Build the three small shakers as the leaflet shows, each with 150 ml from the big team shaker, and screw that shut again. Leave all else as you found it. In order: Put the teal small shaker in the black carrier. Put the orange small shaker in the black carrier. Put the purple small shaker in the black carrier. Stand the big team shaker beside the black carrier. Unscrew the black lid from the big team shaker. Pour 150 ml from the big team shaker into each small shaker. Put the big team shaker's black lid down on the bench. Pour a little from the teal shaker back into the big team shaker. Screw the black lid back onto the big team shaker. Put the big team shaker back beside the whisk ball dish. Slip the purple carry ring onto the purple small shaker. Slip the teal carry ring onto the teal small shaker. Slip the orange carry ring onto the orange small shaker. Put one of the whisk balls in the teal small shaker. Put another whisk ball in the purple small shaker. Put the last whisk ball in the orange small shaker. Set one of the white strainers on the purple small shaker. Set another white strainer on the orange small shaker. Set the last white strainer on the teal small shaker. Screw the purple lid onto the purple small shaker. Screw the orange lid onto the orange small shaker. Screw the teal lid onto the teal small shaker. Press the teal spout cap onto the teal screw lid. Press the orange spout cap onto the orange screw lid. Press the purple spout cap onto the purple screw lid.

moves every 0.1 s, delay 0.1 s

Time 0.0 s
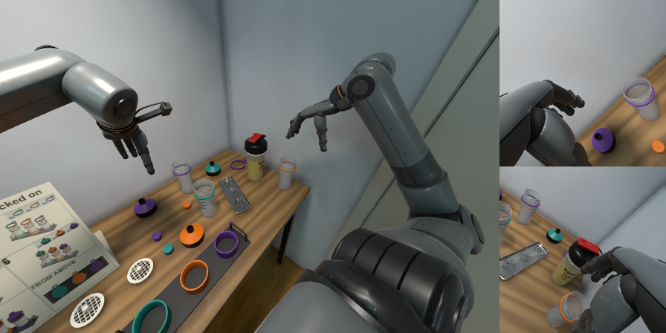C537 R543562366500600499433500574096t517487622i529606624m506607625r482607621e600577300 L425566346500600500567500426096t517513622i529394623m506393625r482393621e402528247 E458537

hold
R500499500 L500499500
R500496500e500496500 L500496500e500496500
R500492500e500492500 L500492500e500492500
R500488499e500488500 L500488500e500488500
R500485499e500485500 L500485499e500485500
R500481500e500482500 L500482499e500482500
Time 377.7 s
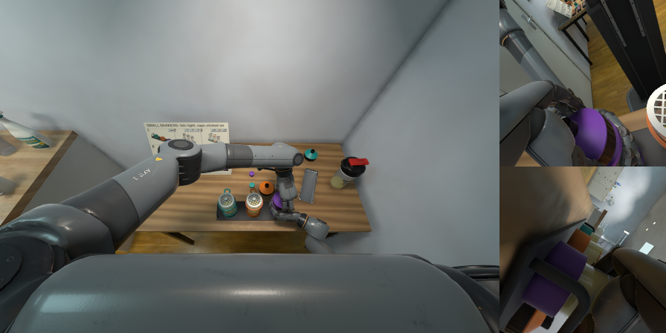C558 R530693322463513592407498463031t518512622i525566627m506553624r486558620e576618231 L535670316502600501476499597069t518493624i528408625m506407624r486457556e462581304 E500558

L501501499501536501500
Rt501536493m500490495 L500500499500515501500
Ri497466488r500498500
L500501500
Rt501536493m500491496
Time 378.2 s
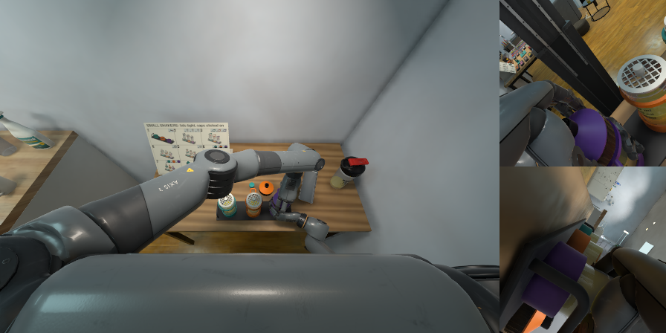C558 R530693322463513592407498463031t517511622i525566627m506552624r486558620e576618231 L534670316501600501527499596069t516494624i528408625m506407625r486457556e480580297 E500558

hold
Lt501475497i500511500m500512499
Rt501537492r500497499 L500501498t500492500i500504500m500504500
Lt500501500i500499500m500499500
L500500498t500501500
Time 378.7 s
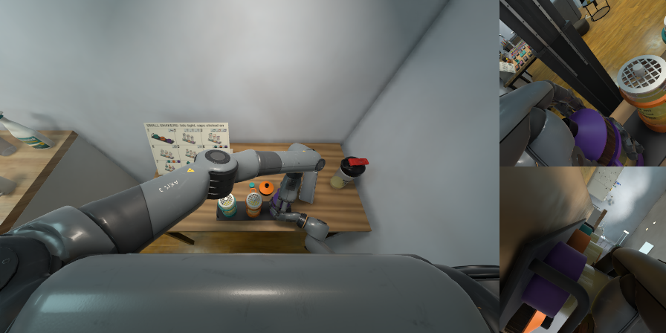C558 R530693322463513592407498463031t517511622i525566627m506552624r486558620e576618231 L535670316501600501527499596070t516494623i528408625m506407625r486457556e480580297 E500558

L500500498t500501500i500498500m500498500
Lt500501500i500498500m500497500
L500500499500497501500t499505500i501494500m500494500r500501502
L500501499500480500500t500512499i501492500m500489500r500501505
L500501499500461500500t500513499m500492500r500501505
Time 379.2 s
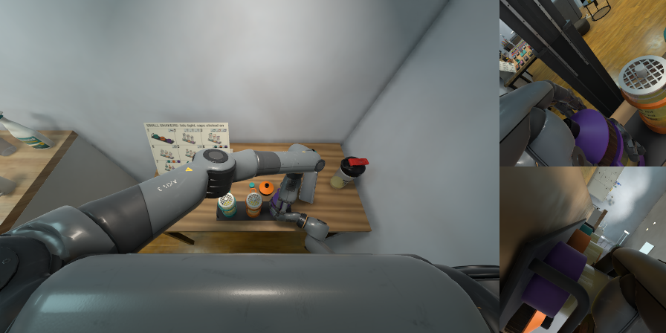C558 R530693322463513592407499463031t517512622i525566627m506553624r486558620e576618231 L535670315501600501525499597080t517499623i528404625m506403625r486457557e479580297 E500558

L498500501500452500500t501507500i500495499m500497500r500501505
L498499501500450499500i500499500m500502500r500501505
L499499500500450499500t500498501i500501500r500501504e442506507
L500500499499451499500r500501503
L500500500500453499500
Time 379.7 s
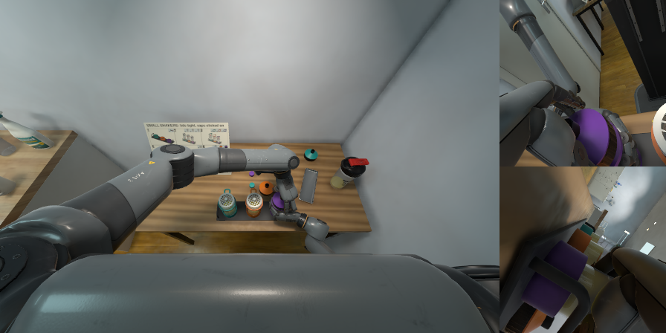C558 R530693322463514592407499463031t516512622i525566627m506553624r486558620e576618231 L535670315500600502445498583096t517510623i529397625m506397625r487459565e451585304 E500558

L500500500500455499500e460500498
L500500499500458498500
L500500499500460498500
L501500498500460498500e475537465
L502500497500457499500
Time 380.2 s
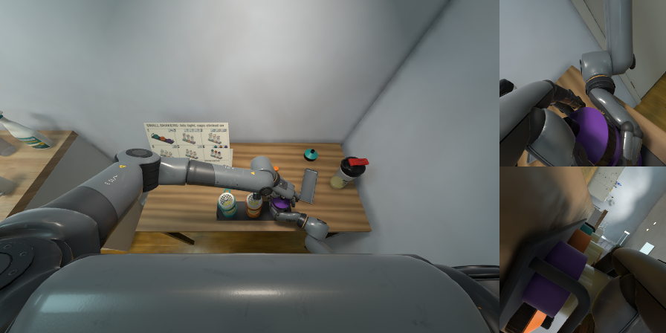C558 R530693322463513592407499463031t516512622i525566627m506553624r486559620e576618231 L534670315500600501401499515095t517509623i529398625m506397625r487460566e431588301 E500558

L501500499501454499500
L501499500502452499500
L500500500501450500500
L500500500501450500500e530531445
L501500500501450500500
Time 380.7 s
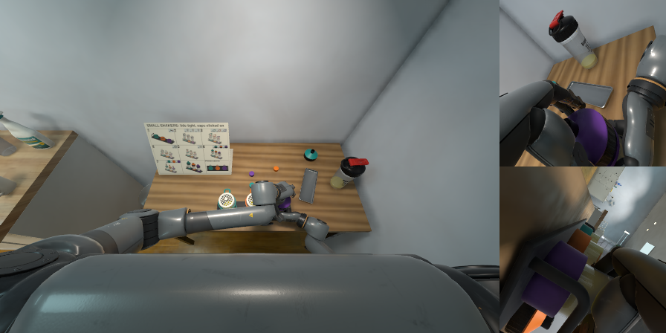C558 R530693322463513592407499463031t516512622i525566627m506553624r486559620e576618232 L535670315501600500424501435095t517509623i529398625m506397625r487460566e431613270 E500558

L501500500501450501500e543514463
L500500500501452501500
L500500500501460501500e539501484
Rt503537493m500490495 L500500500501470501500e526497501
L500499501501484501500
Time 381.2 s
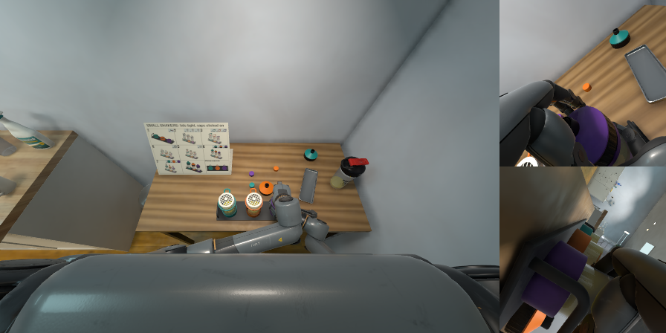C558 R530693322463513592407499463031t516512622i525566627m506553624r486559620e576618231 L534670315501600500502500400095t517509623i529398625m506397625r487460566e451620252 E500558

hold
L500500500500499500500
hold
hold
Rt503539492i497466488r500496499 L501499502t500495501i500504500m500503500e499499506
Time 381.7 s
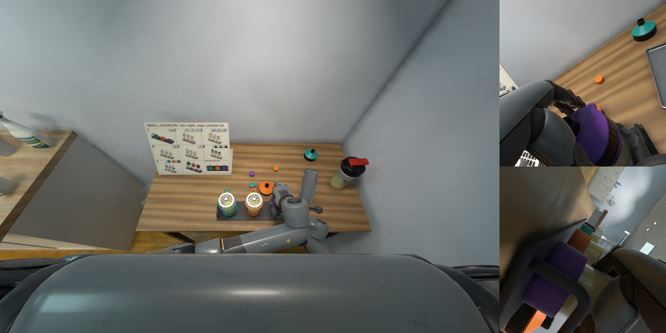C558 R530693322463513592407499463031t516511622i525566627m506552624r486558620e576618231 L535670315501600501516501401095t517509623i529398625m506397625r487460566e455619253 E500558

L502499504t500489501i499509500m500508500e499498510
L501499503t500487500i499512500m500511500e499498507
Lt500490500i499511500m500512500
Lt500504500i500505500m500512500
Lt500493501m500501500
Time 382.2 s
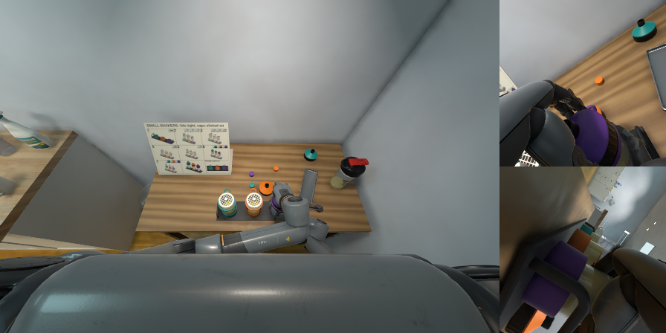C558 R530693322463514592407499463032t516511622i525566627m506552624r486558620e576618231 L535670316501600501516501401073t517498624i528409625m506408625r487460566e455618256 E500558

Lt501473499i499510500m500507499r500499498
Lt503455494i499517500m500513498r500500497
Lt503454492i498521499m500519497
Lt504456491i498524498m500521496r500500497
Rt504538492 L500500501500502500500i498525498r500500497
